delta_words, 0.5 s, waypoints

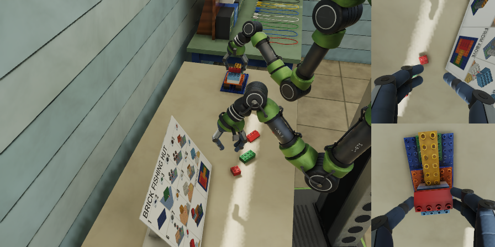R 223 870 1372, 2 100 -1, 96 -2 -29, 58, tips 0 -38 145, 12 38 147, -12 37 147. L 124 804 753, 1 100 0, -100 1 -1, 35, tips 0 27 145, 12 -25 147, -12 -25 147. Base. Camera 1724, -3 67 74, 100 4 0

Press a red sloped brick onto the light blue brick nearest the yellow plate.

R right 2 down 5 tipaway 1 close 16t500515497i500486498m500486498 L near 1t500501500i500499500m500500500 B500500500
